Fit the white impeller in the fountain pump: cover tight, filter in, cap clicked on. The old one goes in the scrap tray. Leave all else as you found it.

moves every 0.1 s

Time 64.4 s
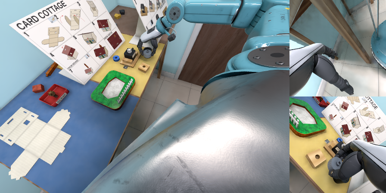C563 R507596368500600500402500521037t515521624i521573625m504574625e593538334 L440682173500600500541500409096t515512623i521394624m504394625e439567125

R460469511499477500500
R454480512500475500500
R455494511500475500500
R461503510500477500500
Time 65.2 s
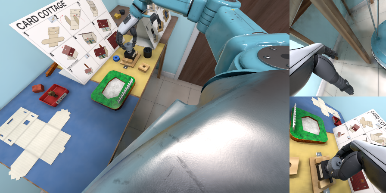C563 R481590374500600500406500465037t515521624i521573625m504574625e561543347 L441682173500600500541500409096t515512623i521394624m504394625e439567125

hold
hold
R501501500
R502503500
R502507500t504528492m500490497
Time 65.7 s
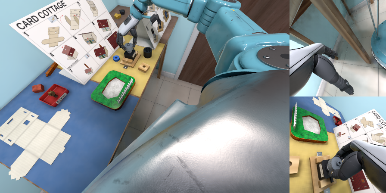C563 R481591374500600500406500465037t515521624i521573625m504574625e562544346 L441682173500600500541500409096t515512623i521394624m504394625e439567125

R501510501
R500511501
R500509500
hold
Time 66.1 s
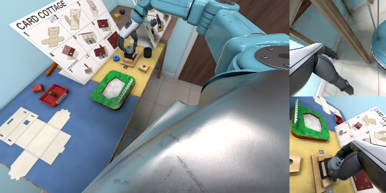C563 R482595374500600500406500465037t516521624i521573625m504574625e562545346 L441682173500600500541500409096t515512623i521394624m504394625e439567125

R500501500
hold
hold
R500501500500511500500
R500501500500524500500e519494497
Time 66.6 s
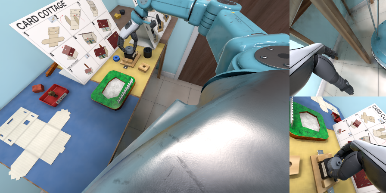C563 R481595374500600500404500471037t516521624i521573625m504573625e563545346 L441682173500600500541500409096t515512623i521394624m504394625e439567125

R500501500500534500500
R500501500500539500500
R500501500500542501500
R500501500500543501500
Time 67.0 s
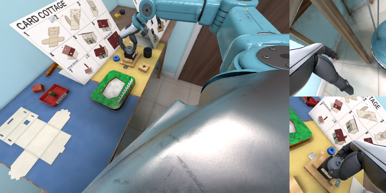C563 R481595374500600500405500532037t516521624i521573625m504573625e571542344 L441682173500600500541500409096t515512623i521394624m504394625e439567125

R499501500499543500500
R499501500499545500500
R499501500500548500500
R499501500501550500500
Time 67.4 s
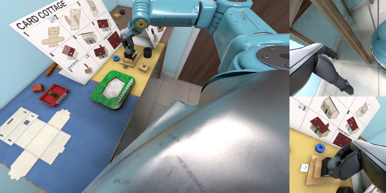C563 R481595374500600499445501584037t516521624i521573625m504573625e569543345 L441682173500600500541500409096t515512623i521394624m504394625e439567125

R499501500501551500500
R499501501500551500500
R499501501500551500500e454506504
R499501501500551499500
